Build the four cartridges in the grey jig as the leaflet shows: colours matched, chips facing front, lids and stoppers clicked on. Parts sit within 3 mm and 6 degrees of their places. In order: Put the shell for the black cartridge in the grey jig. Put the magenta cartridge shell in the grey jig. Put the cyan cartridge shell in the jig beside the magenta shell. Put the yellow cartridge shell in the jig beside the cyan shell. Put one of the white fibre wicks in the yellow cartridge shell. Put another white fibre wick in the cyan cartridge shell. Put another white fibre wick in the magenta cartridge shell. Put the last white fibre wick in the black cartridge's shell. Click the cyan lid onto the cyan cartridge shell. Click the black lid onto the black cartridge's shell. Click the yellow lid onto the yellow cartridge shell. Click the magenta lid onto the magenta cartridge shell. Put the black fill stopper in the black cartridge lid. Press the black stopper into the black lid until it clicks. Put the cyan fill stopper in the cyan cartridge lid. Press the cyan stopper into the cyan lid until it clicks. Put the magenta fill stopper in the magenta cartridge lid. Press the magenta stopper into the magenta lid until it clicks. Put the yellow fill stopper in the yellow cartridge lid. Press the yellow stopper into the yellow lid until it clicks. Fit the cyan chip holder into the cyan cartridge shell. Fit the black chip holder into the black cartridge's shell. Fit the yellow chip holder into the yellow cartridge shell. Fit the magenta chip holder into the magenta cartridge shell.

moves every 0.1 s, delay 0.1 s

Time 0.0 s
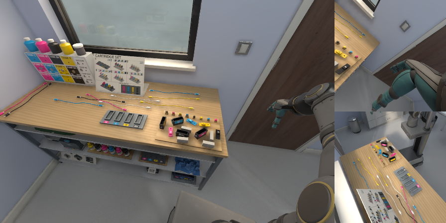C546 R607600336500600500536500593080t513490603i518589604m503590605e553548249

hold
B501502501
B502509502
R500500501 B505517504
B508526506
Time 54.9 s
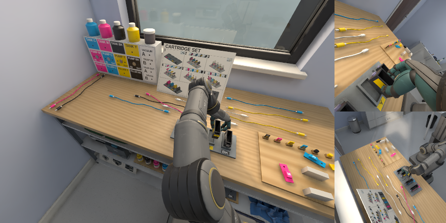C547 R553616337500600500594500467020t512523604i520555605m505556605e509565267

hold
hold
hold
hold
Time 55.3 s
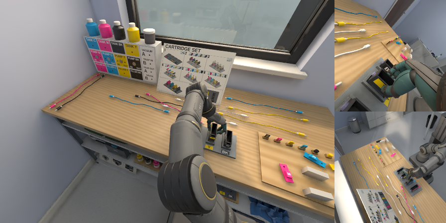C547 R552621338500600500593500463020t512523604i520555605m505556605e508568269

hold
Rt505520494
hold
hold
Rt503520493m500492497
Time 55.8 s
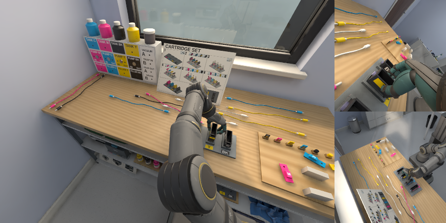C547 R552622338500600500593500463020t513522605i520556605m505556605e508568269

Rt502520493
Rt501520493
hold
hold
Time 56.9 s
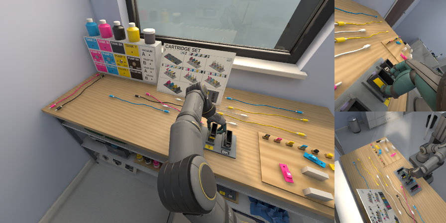C547 R552622338500600500593500464020t513523604i520556605m505556605e508568269

R501506499
R501507500
R501507500
R501507500
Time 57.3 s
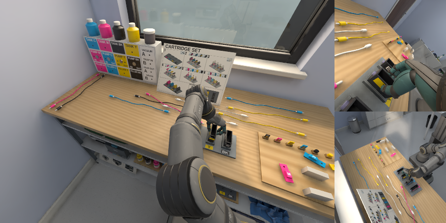C547 R552623338500600502594500465020t513523604i520556605m505556605e507567268

R501507500
R501508500
R501506500
R501504500
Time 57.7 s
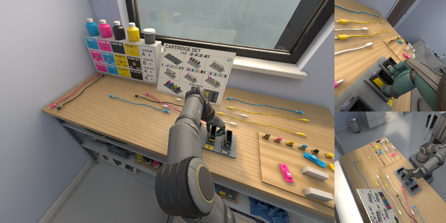C547 R552626338500600502594500465020t513523604i520556605m505556605e507568268

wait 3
Rt501510498i499494499m500496499
R501499500t500499500i500499500m500499500
Ri500501500m500501500
Rt500499500i500502500m500502500
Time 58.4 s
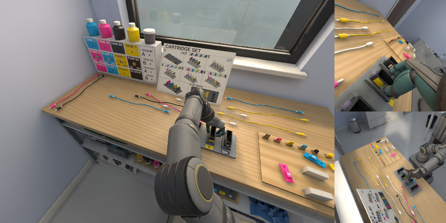C547 R552627338501600502594500465023t513521605i520556606m506556605e506568268

Rt500499500i500502500m500502500
R501498500t500498500i500503500m500503500
R501490500t500492500i500508500m500508500
R504481498t500487500i500513500m500514500
R519476489t500483500i500517500m500517500e511486489
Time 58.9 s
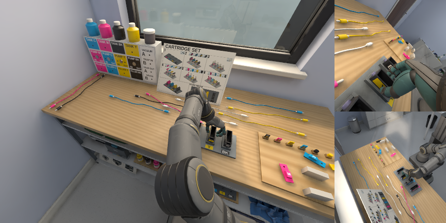C547 R552625338501600502594500465033t513516605i520563606m506562605e507568268

R536477477t500482500i500518500m500518500e516481483
R553483465500501500500i500512499e519478478
R564489458499501500500e519479477
R569495454e519481479
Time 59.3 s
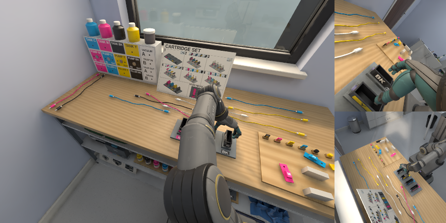C547 R563618330500600502594500465071t513497605i520581606m506582605e511563263

R572498452499502500500i500501500
R572500452
R572500452499502500500
R572500452
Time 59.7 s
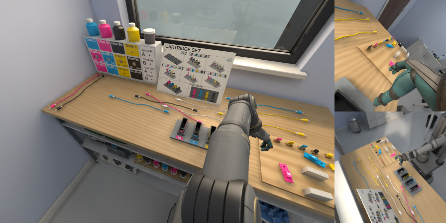C547 R585618315500600502593501463074t513496605i520583605m506583605e517557257

R572500451499502499500
R573500451499502499500
R573500451
R573500452500502499500
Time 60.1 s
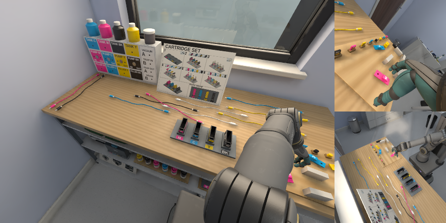C547 R607618300500600501592501462074t513496605i520583605m506583605e524554256

R573500451500502499500
R573500451500502499500
R573500451
R573501452499502499500
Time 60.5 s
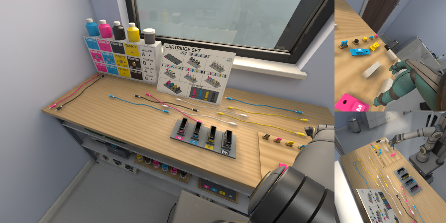C547 R630618285499600501592501460074t513496605i520583605m506583605e537550255

R572503452
R569506454500502499500
R563509458e557512465
R548514468500501499500
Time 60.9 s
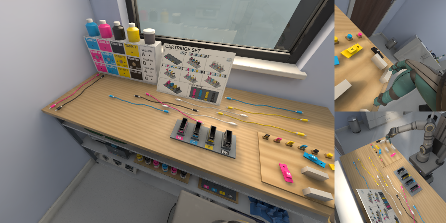C547 R651619270499600500591501459074t513496605i520583605m506583605e557550246

R532516479
R517512489
hold
hold
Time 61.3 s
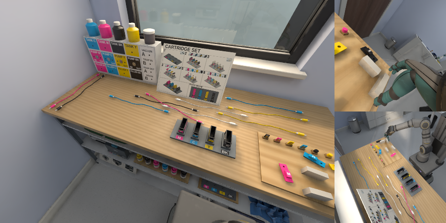C546 R663621264499600500591501459074t513496605i520583605m506583605e571551239

hold
hold
R501507500
R501514500
R501518501500501500500
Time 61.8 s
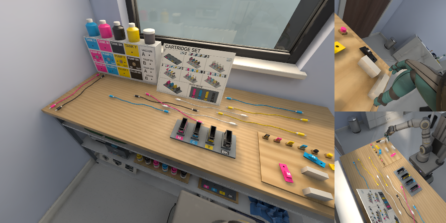C547 R662624263500600500591500458074t513496605i520583605m506583605e570554238

R501516501
R500511501
hold
hold
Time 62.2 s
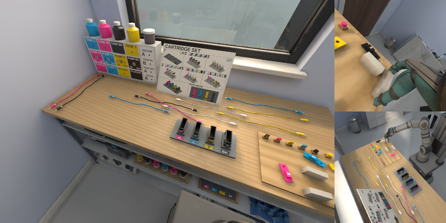C546 R663627264500600500591500458074t513496605i520583605m506583605e573552238

hold
hold
Rt500502500i500497500m500497500
Rt500504500i500495500m500495500
Rm500495500
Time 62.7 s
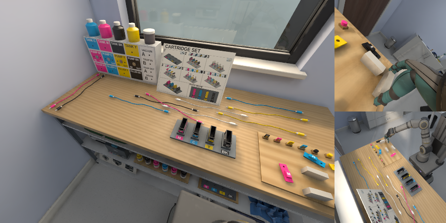C547 R662630263500600500590500457071t513497605i520581605m506582605e572555238

Rt499504500i500496500m500495500
Rt499503500i500496500m500495500
Rt500503500i500495500m500495500
Rt500503500i500496500m500495500
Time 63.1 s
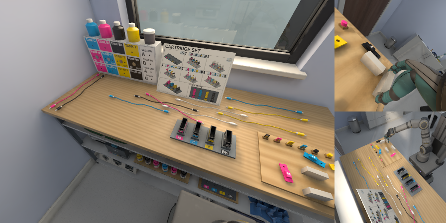C547 R662630263500600500590500457061t513501605i520576605m506576605e572555238

Rt500499500i500495500m499500500
Rt500505500i500498500m500498500
Rt500512500i500496500m500495499
Rt501519500i499494500m500492499
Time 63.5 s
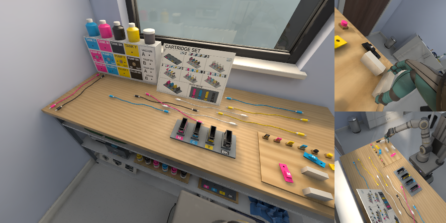C547 R662630263500600500590500457060t513501605i520573605m505574605e572555238

Rt501517500e498499505
Rt501517499i499491500m500491499e496498511
Rm500490499e494497515
Re494497516
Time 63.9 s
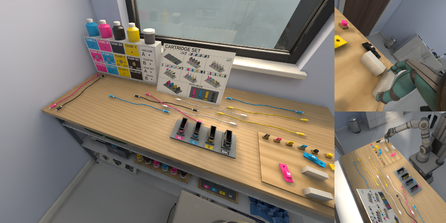C546 R663627264500600500591500458057t513504605i520573605m505573605e573552239

Re494497515
Re494497515
R501494500
R500485500
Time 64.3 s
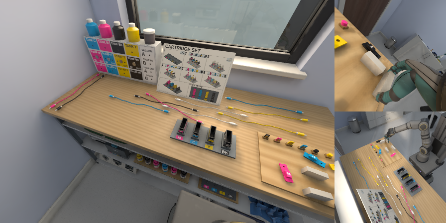C547 R662630263500600500590500457057t513503605i520573605m505573605e570553244

R497471502500499500500
R491457506500498500500
R477454516500493500500
R460460528500485500500
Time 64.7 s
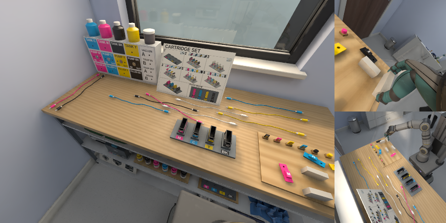C546 R662618264500600500591500459057t513503604i520573605m505573605e567549246

R445472537500478500500
R437483543500473501500
R433490545500470501500
R432495546500469501500
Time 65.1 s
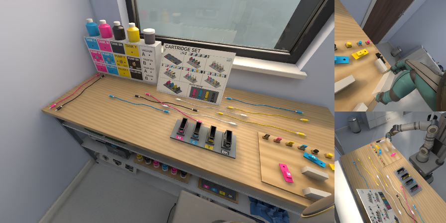C547 R644612275500600500598500480057t513503604i520573605m505573605e549549247

R431498546500468501500
R431500546500468501500
R431500546500468501500
R431500546500468501500
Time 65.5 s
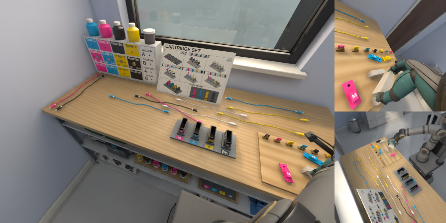C547 R623611290500600500599500515057t513503604i520573605m505573605e531551246

R431500546500467501500
R431501546500467501500
R432501546500467501500
R431501546500468501500
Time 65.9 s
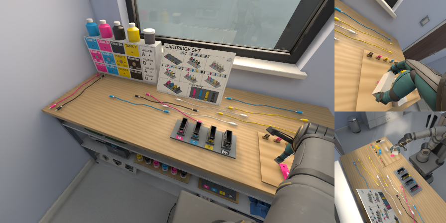C547 R601611304501600500588500548057t513503604i520573605m505573605e522554238

R431500546500468501500
R431501546500468501500
R431501546500467501500
R431502547500468501500
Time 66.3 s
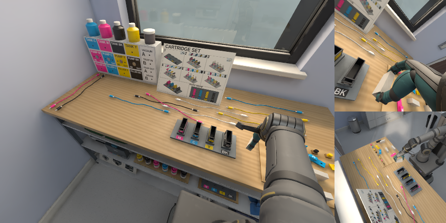C547 R579611319501600499566500575057t513503604i520573605m505573605e523554232

R433504545501472501500
R437507542501478501500
R449510534500485501500
R464514524t500517500i500492500m500492499
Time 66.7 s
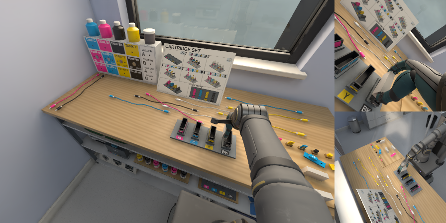C547 R559612333501600500542500591057t513503604i520573605m505573605e528552233

R479513515
R491509507501498501500
R497504503
hold
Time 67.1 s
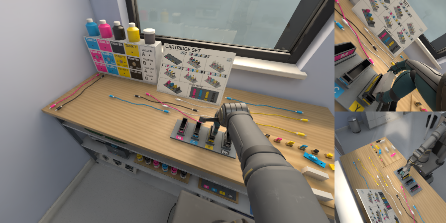C547 R552615338501600500537500593057t513503605i520572606m505573605e531551237

hold
hold
Rt502517499
hold
hold
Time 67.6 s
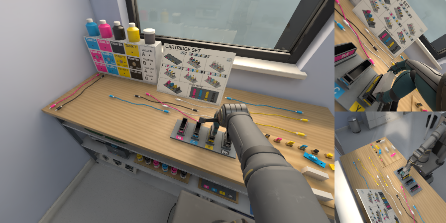C547 R552616338500600500536500593057t513503605i520572606m505573605e531551237

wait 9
R501501501
R501504501
R501506502501500499500
R501507501
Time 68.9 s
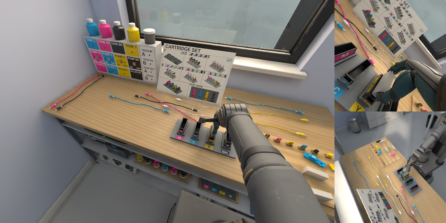C547 R552616338500600500536500593057t514503605i520573606m505573605e531551237

R500507501
R500507500
R500508500
R501508500
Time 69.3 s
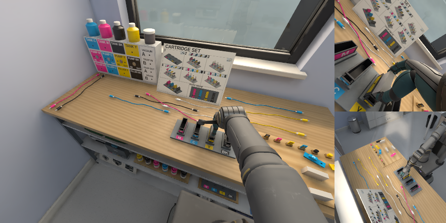C547 R552618338501600501536499593057t514503605i520573606m505573605e531551238

R501508501
R501507501
R501507500
hold
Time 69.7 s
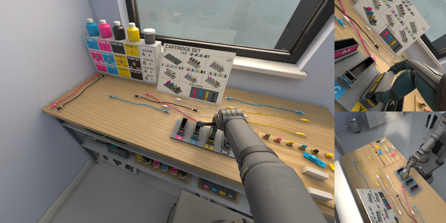C547 R552621338501600501536499593057t514503605i520573606m505573605e532551239

hold
hold
hold
Rt501515499i500493500m500493499
Rt501507500i500497500m500497500
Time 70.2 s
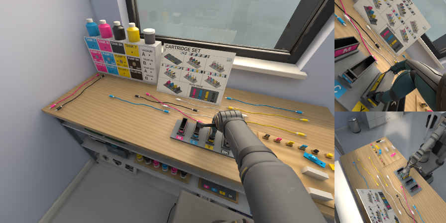C547 R552622338501600501536499593057t514503605i520573606m505573605e532551239

R501499501t500499500i500501500m500501500
hold
Rt500499500i500502500m500502500
Rt500499500i500502500m500502500
Rt500497500i500504500m500504500
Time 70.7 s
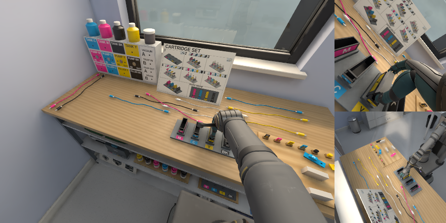C547 R552622338501600501536499593061t514501604i520575606m506575605e532551239

Rt499494500i500506500m500507500
Rt499496500
Rt499499500
Rm500501500
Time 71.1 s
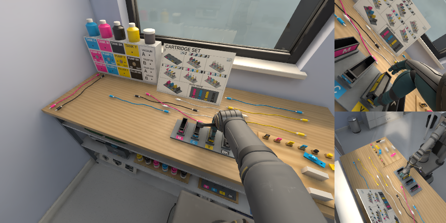C547 R552622338501600501536499593072t513496604i521581606m506582605e532551239

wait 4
R501494500
R503486499
R514481490
R529482478500499500500
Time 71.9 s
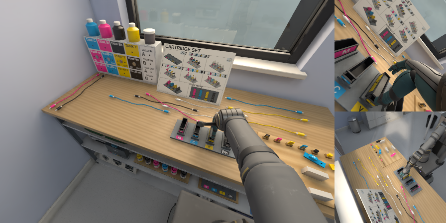C547 R552620338501600501536499593072t513497604i521581606m506582605e532551238

R544486466
R554491458
R560494454499499501500
R562497451
